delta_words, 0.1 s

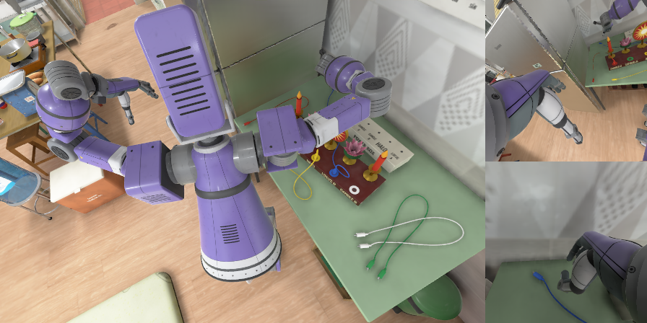R 328 816 871, -1 92 39, 100 0 2, 13, tips 17 27 107, 17 67 108, 6 44 74, -10 40 66. L -410 495 524, 0 100 0, -48 0 -88, 96, tips 15 12 123, 21 -106 124, 4 -106 125, -13 -107 122. Base. Camera 924, -14 85 50, 99 17 0

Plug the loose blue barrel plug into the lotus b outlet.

R left 10 down 39 away 23 tipaway 0 close 1t500500500i499500500m500500500r500500500 L right 0
